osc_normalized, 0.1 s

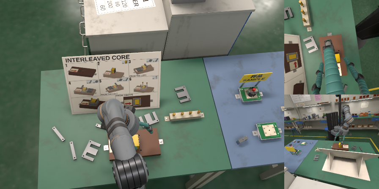R 412 -248 909, -26 -24 -93, -95 21 21, 95. Base. Camera 211 92 2088, 23 -38 -89, -79 -61 5

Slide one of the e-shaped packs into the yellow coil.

[-0.001, -0.051, -0.019, 0.074, 0.007, 0.078, -0.75, 0.000, 0.000, 0.000]
